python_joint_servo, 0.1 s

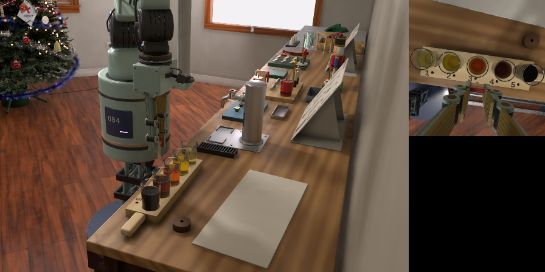R joints -38 29 133 1 17 -53, 452 336 961, 0 0 -100, 100 2 0, 26. Torso joints 160. Camera 1455 858 1489, -85 -32 -41, -36 93 4
arm.servo_j([-0.669, 0.508, 2.329, 0.010, 0.305, -0.934])
arm.gripper.move(0.026)
torso.move(0.160)

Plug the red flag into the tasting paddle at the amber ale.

arm.servo_j([-0.669, 0.585, 2.355, 0.011, 0.203, -0.935])
arm.gripper.move(0.012)
